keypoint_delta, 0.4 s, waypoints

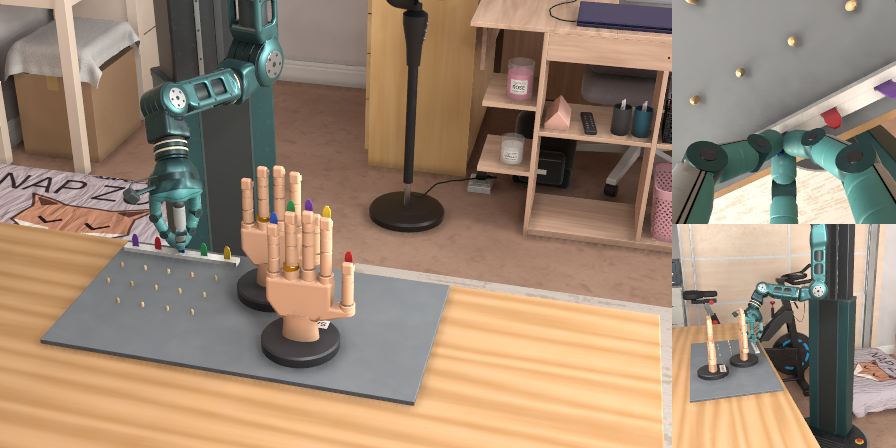R -274 899 1590, 0 100 0, -27 0 96, 1, tips 0 -9 153, 7 4 153, -7 4 153. Base. Camera 1792, 0 48 88, 100 -1 0

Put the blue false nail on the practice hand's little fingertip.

R500498500498499504500499495t500507496i491495494m509495494 B500500500
